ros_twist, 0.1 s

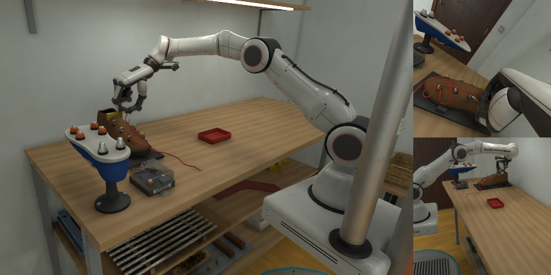R 728 369 120, 2 18 -98, -2 98 18, 0, tips 24 58 154, 26 75 156, 10 63 92, -14 61 82, -30 58 74. Base. Camera -268 726 445, 75 -55 -37, -58 -82 4

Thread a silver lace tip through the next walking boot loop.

twist: {linear: {x: 0.013, y: -0.093, z: -0.064}, angular: {x: -0.07, y: 0.03, z: -0.26}}
gripper: {position: 0.000}
thumb: {thumb_x: 0.000, thumb_y: 0.000, thumb_z: 0.000}
index: {index_x: 0.000, index_y: 0.000, index_z: 0.000}
middle: {middle_x: 0.000, middle_y: 0.000, middle_z: 0.000}
ring: {ring_x: 0.000, ring_y: 0.000, ring_z: 0.000}
little: {little_x: 0.000, little_y: 0.000, little_z: 0.000}
cmd_vel: {linear: {x: 0.000, y: 0.000}, angular: {z: 0.00}}
